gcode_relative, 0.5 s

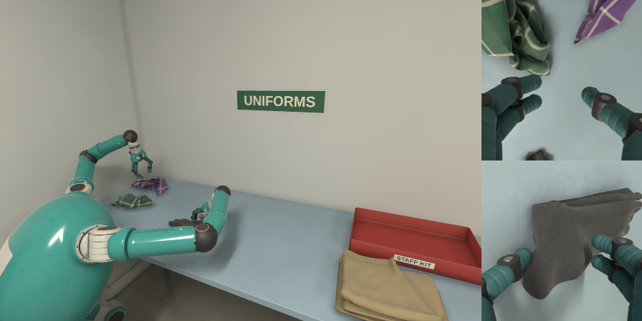R 529 -112 39, -22 53 -82, -32 75 57, 60, tips 0 -39 146, 12 38 147, -12 38 147. L 449 345 201, 23 10 -97, 96 12 25, 40, tips 0 29 146, 12 -28 147, -12 -28 147. Base. Camera -22 -1111 735, 60 74 -32, 77 -64 -3

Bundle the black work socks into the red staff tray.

T1 G91 G1 X11.6 Y-28.4 Z9.2 A-5.0 B-1.9 C0.1 S60.2
T2 G91 G1 X0.0 Y0.0 Z0.0 A0.0 B0.0 C0.0 S40.0
